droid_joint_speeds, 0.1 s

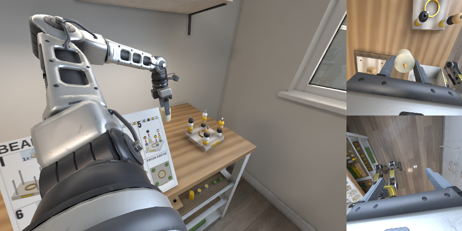R joints 6 138 21 91 -38 109 -163, 305 -351 446, 0 0 -100, 0 -100 0, 110. L joints 20 123 -40 95 -57 66 -20, 303 574 188, 14 -1 -99, -5 -100 0, 48. Torso joints 367. Base. Head 62 30. Camera 83 80 466, 41 77 -50, 88 -47 0

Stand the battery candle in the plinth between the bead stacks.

[0.00, 0.00, 0.00, 0.00, 0.00, 0.00, 0.00, 0.00, -0.99, -0.22, 1.30, -0.37, -0.09, 0.27, 0.62, 0.73, 0.000, 0.000, 0.000, 0.00, 0.00, 0.00]
